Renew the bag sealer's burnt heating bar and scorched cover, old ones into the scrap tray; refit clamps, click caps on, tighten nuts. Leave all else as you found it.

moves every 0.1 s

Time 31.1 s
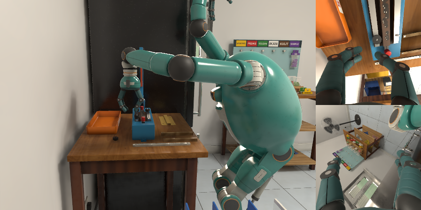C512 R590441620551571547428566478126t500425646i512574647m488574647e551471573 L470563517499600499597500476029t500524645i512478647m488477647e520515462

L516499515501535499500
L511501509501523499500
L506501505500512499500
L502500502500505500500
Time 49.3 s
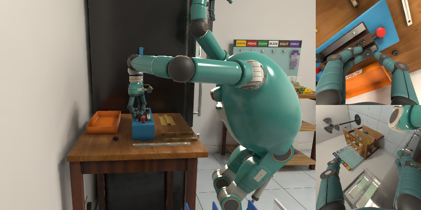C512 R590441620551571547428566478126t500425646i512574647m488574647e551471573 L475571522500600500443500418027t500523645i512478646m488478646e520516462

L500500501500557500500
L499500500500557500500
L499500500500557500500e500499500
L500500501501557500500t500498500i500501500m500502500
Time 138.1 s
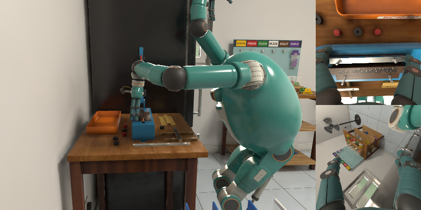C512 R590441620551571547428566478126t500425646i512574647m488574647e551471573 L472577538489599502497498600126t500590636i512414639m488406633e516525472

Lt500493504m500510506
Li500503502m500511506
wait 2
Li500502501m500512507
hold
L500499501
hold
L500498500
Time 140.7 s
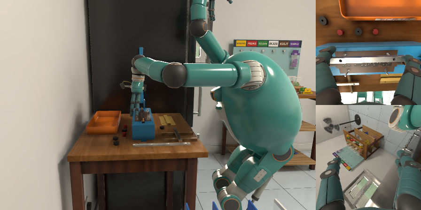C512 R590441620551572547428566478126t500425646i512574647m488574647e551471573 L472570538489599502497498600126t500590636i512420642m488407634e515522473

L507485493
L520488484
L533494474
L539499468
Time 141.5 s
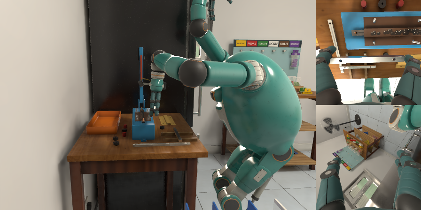C512 R590441620551571547428566478126t500425646i512574647m488574647e551471573 L497566518489599502497498600126t500590636i512420642m488407634e530518447

L536509471
L525524480
L513539490t500494503m500513507e512508488
L505546496e503515497
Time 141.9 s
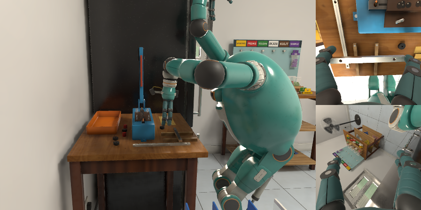C512 R590441620551571547428566478126t500425646i512574647m488574647e551471573 L508576509489599502497498600126t500590636i512420642m488407634e540519438

L501543499
L500533501
L500522500t500495503m500509505
L500511500t500498501m500503502
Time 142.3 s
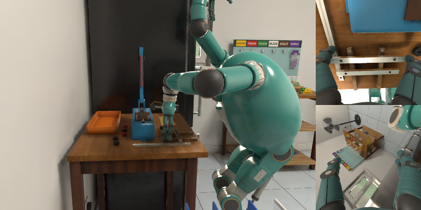C512 R590441620551572547428566478126t500425646i512574647m488574647e551471573 L509590509489599502497498600126t500591635i512420642m488408634e540526438

L500504500t500501499i500499499m500499499
Lt500502498i500497498m500497498
L500500500t500503497i500496497m500496497
Lt500504497i500494497m500494497
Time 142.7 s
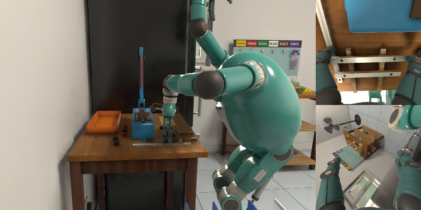C512 R590441620551572547428566478126t500425646i512574647m488574647e551471573 L509592509489599502497498600126t500593633i512418640m488407634e540526438

Lt500505496i500486493m500492495
Lt500504497i500486493m500495498
Li500489493m500499499
Lt500502499i500494496
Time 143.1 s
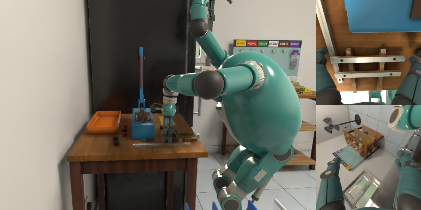C512 R590441620551571547428566478126t500425646i512574647m488574647e551471573 L509592509489599502497498600126t500598629i512405633m488400630e540526438

Lt500501499
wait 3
Lm500499499
hold
hold
L500489500
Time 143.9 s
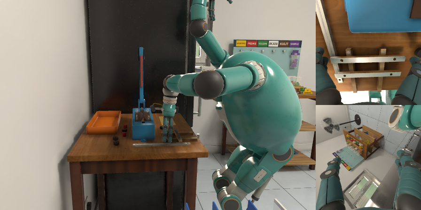C512 R590441620551571547428566478126t500425646i512574647m488574647e551471573 L509592509489599502497498600126t500599628i512401631m488403632e540526438

L500479500
L500477500
L500482500
L500489500
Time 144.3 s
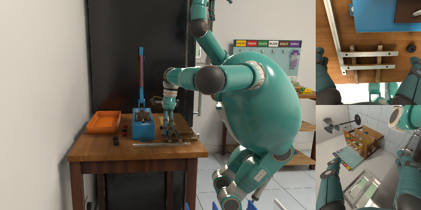C512 R590441620551571547428566478126t500425646i512574647m488574647e551471573 L509583509489599502497498600126t500599628i512401631m488403632e540522437

hold
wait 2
Lt500499501i500501501m500499500
Lt500494506i500507505m500505504
Lt500485512i500515511m500515510
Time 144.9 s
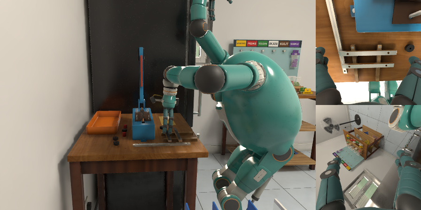C512 R590441620551571547428566478126t500425646i512574647m488574647e551471573 L509582509489599502497498600126t500596631i512404633m488404633e540522437

Lt500479515i500521514m500522514
Lt500481512i500519511m500519511
Li500513507m500513507
Lm500506503
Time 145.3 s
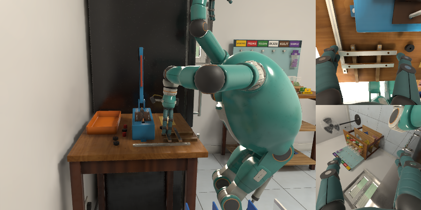C512 R590441620551571547428566478126t500425646i512574647m488574647e551471573 L509582509489599502497498600126t500576645i512424646m488424646e540522437

hold
hold
L499485500t500492500i500509500m500510500
L499470499500502500500t500488500i500512500m500513500
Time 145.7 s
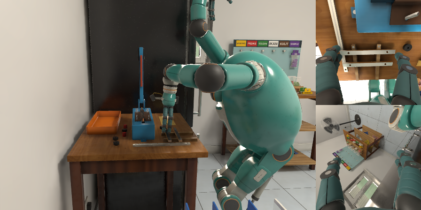C512 R590441620551571547428566478126t500425646i512574647m488574647e551471573 L508578509489599502497498600123t500571646i512430647m488431647e540521437

L498464497498514499500t500488500i500511500m500512500
L497468494497528498500t500491500i500510500m500511500
L495477491496540497500t500493500i500511500m500512500e503488499
L494487489496547496500t500494500i500511500m500512500e502493500
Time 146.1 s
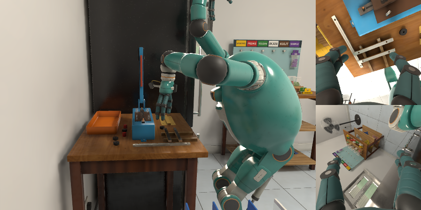C512 R590441620551571547428566478126t500425646i512574647m488574647e551471573 L507566506493600501542502591097t500559646i512444647m488446647e541515437

L494491489496549495500t500494500i500511500m500512500e501497499
L494493489497547496500t500494500i500511499m500512496
L495495492498538497500t500493500i500511495m500512492
L496496494499527497500t500492500i500511490m500513486
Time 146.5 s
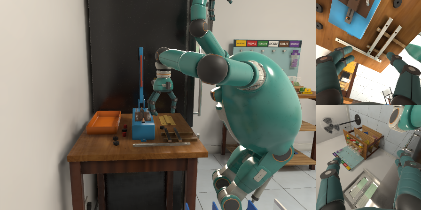C512 R590441620551572547428566478126t500425646i512574647m488574647e551471573 L505563502499600500587501550075t500552646i512458644m488461642e542514437

L498498497500515498500t500491498i500513485m500511487
Lt500491495i500511488m500510491
Lt500491491i500511492m500510496
Lt500490488i500509497m500503499
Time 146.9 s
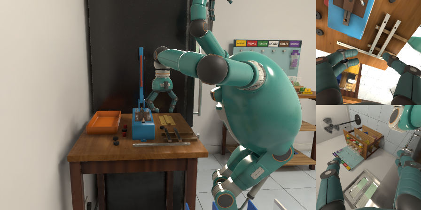C512 R590441620551572547428566478126t500425646i512574647m488574647e551471573 L505563501500600500591500542051t500540640i512472631m488473631e542514437

Lt500488488i500504499m500505500 B500500499
Lt500490492i500504500 B502501491
Lt500492496 B505503475
Lt500494499 B509506458
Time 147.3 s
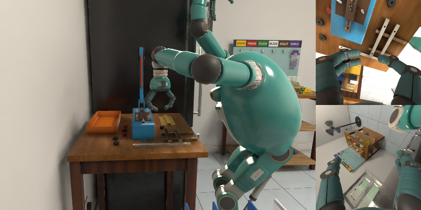C512 R592441620554572545427566481126t500425646i512574647m488574647e551471575 L501563506500600500593500538035t500528629i512476630m488477631e537514439

Lt500501502i500501500 B512508445
Lt500497500 B514508436
L500500500 B515508434
B514508437
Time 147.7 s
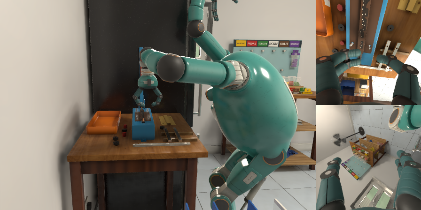C512 R597441621561572534425566495126t500425646i512574647m488574647e549471584 L487563526500600500598500520032t500525630i512477630m488477631e511514452

B512507446
B509505458
B505503475
hold
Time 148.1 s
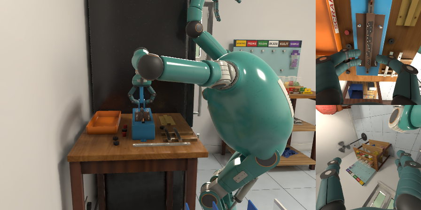C512 R600441621564571527425566503126t500425646i512574647m488574647e549471590 L480563538500600500600500509031t500525629i512477630m488477631e494514465

hold
hold
hold
hold
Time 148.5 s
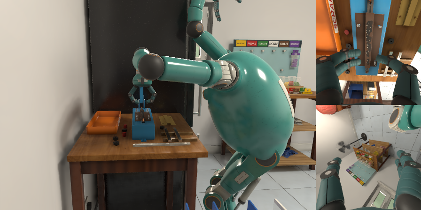C512 R601441621564572527425566503126t500425646i512574647m488574647e549471590 L481563538500600500600500510031t500525629i512477630m488477631e494514465

hold
hold
L500506500
L499512500
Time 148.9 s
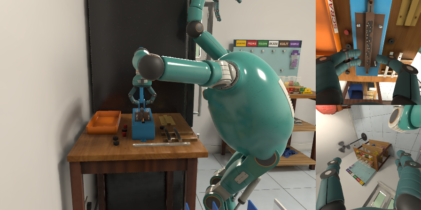C512 R601441621564572527425566503126t500425646i512574647m488574647e549471590 L481564538500600500600500510031t500525629i512477630m488477631e494515465

L499510500
L500504500
hold
L500501500
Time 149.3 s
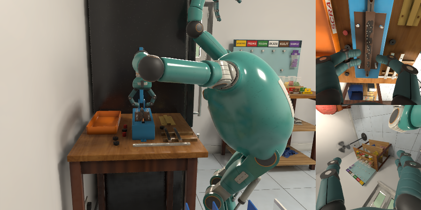C512 R601441621564571527425566503126t500425646i512574647m488574647e549471590 L481566538500600500600500510031t500525629i512477630m488477631e494516464

hold
hold
hold
L500509500
L500519500
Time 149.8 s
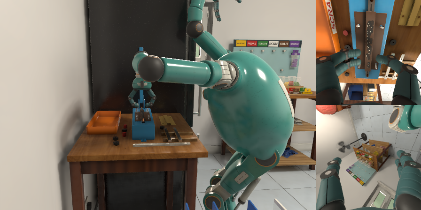C512 R601441621564572527425566503126t500425646i512574647m488574647e549471590 L481567538500600500600500510031t500525629i512477630m488477631e494516464

L500524500
L500522500t500497500i500504500m500504500
L500517500t500496500i500505500m500505500
L500512500t500496500m500505500
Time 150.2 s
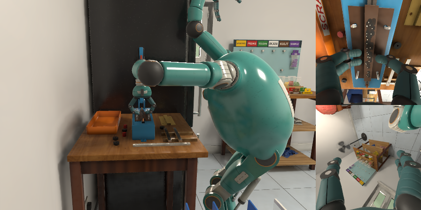C512 R601441621564571527425566503126t500425646i512574647m488574647e549471590 L481577538500600500600500510026t500523630i512479630m488479631e494520464

L500506500t500496500i500505500m500505500
Li500505500m500505500
Lt500497500i500505500m500505500
Lt500502500i500502500m500501500
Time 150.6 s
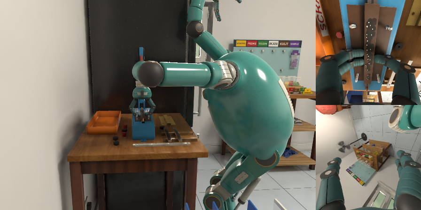C512 R601441621564572527425566503126t500425646i512574647m488574647e549471590 L480578538500600500600500510018t500520630i512484631m488484631e494521464

Lt500499499i500501499m500501499
Lt500496497i500503498m500503498
Lt500493497i500504498m500505498
Lt500494497
Lt500494497i500505498m500506498
Li500506498
L500500500
L500495500
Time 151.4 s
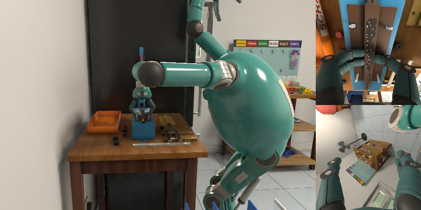C512 R601441621564571527425566503126t500425646i512574647m488574647e549471590 L481578538500600500600500510016t500519628i512485630m488485630e494521464

L500488500
L499484500
L499484500
L499486500
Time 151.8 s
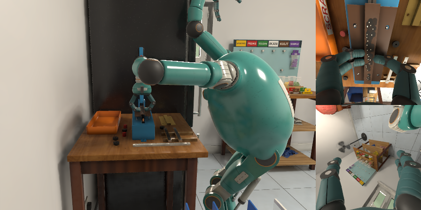C512 R601441621564571527425566503126t500425646i512574647m488574647e549471590 L481572538500600500600500510016t500519628i512485630m488485630e494519464

L495487502
L482491507
L468496512
L455498517e486504526
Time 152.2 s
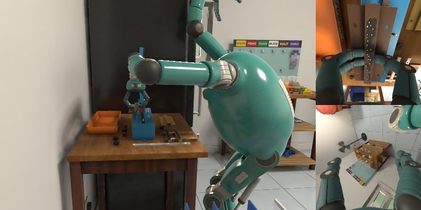C512 R601441621564572527425566503126t500425646i512574647m488574647e549471590 L471569541501600500600499510016t500519628i512485630m488485630e491519468

L447497519
L444497521
L443497521
L443498521500501501500
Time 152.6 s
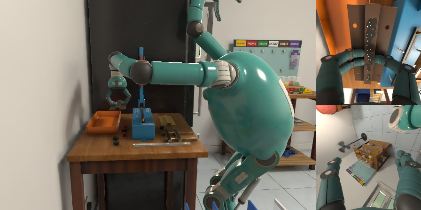C512 R601441621564572527425566503126t500425646i512574647m488574647e549471590 L447567550501600500600499510016t500519628i512485630m488485630e485521484

L446501519
L458515515
L473528510
L487529504
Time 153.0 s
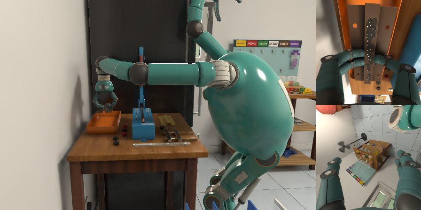C512 R601441621564572527425566503126t500425646i512574647m488574647e549471590 L431575555501600500600499509016t500519628i512485630m488485630e482524501

L496521501
L499512500
hold
L500502500
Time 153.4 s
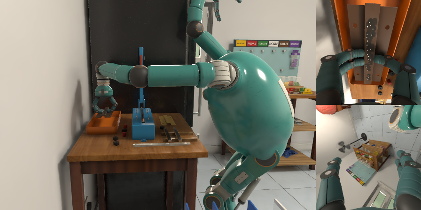C512 R601441621564572527425566503126t500425646i512574647m488574647e549471590 L431579556500600500600500509016t500519628i512485630m488485630e482527501

hold
hold
hold
L501511501
L501522502
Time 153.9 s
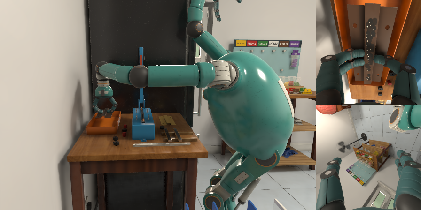C512 R601441621564572527425566503126t500425646i512574647m488574647e549471590 L431581556500600500600500509016t500519628i512485630m488485630e482527501

L502528502
L501526502t500494498
L501521501
L500515500t500496499i500504498m500504498
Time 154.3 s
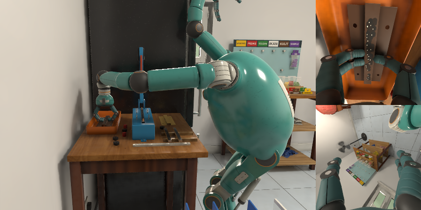C512 R601441621564571527425566503126t500425646i512574647m488574647e549471590 L431592556500600500600500509016t500519629i512485630m488485630e482533502

L500508500t500498499i500501499m500502499
Lt500501499i500499500m500499500
Lt500502499i500498500m500498500
Lt500503499i500497500m500496500
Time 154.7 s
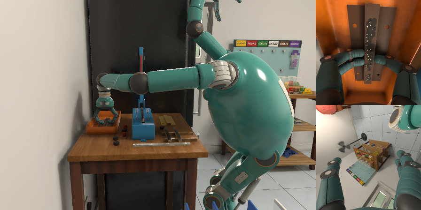C512 R601441621564572527425566503126t500425646i512574647m488574647e549471590 L431594556500600500600500509019t500520629i512484630m488484630e482534502

L500500500m500497500
hold
Lt500500501i500498500m500498500
Li500498500m500498500
Lt500499501
hold
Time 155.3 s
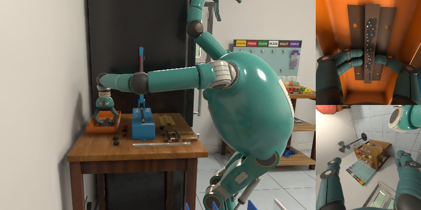C512 R601441621564571527425566503126t500425646i512574647m488574647e549471590 L431594556500600500600500509025t500522629i512480630m488480630e482534502

hold
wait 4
L500483500
L500465500
L500449500
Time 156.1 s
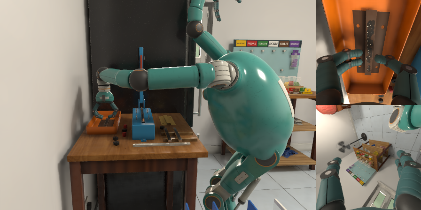C512 R601441621564571527425566503126t500425646i512574647m488574647e549471590 L431585556500600500600500509025t500522629i512480630m488480630e482530501

L504446499
L519454493
L537470485
L550486479
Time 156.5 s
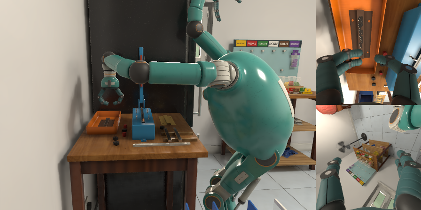C512 R601441621564571527425566503126t500425646i512574647m488574647e549471590 L442567552499600500600501509025t500522629i512480630m488480630e483522493

L556496478
L558500478500499499500
L558500478e516491460
L554501479
